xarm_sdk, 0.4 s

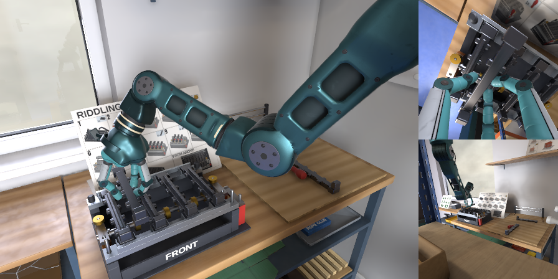R 353 410 154, 5 2 -100, 33 -94 0, 24, tips 0 -31 153, 13 8 149, -13 8 149. Base. Camera -205 324 562, 87 -15 -46, -18 -98 -1
arm.set_servo_cartesian([352.9, 409.5, 154.0, -179.8, -3.3, 19.6])
arm.set_gripper_position(140)
arm.move_thumb(0.0, -31.0, 153.2)
arm.move_index(13.3, 7.7, 149.2)
arm.move_middle(-13.0, 7.5, 148.8)
base.move(0.0, 0.0, 0.0)

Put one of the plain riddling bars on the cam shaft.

arm.set_servo_cartesian([351.2, 409.4, 135.8, -179.5, -3.3, 19.6])
arm.set_gripper_position(57)
arm.move_thumb(0.0, 3.9, 135.2)
arm.move_index(-2.7, -10.3, 135.2)
arm.move_middle(1.9, -9.5, 135.8)
